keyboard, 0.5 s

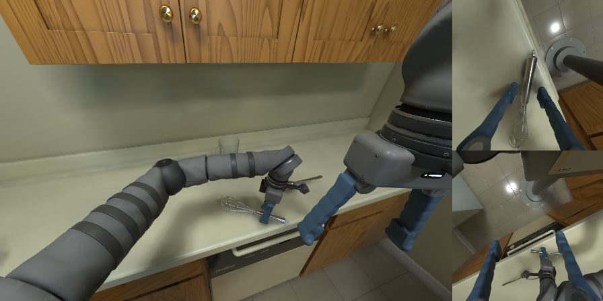R 195 232 133, 0 100 0, -100 0 6, 124. L 150 507 374, -8 100 3, -31 0 -95, 46. Camera 536, 0 52 86, 100 0 0

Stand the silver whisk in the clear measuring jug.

L> f6 w1
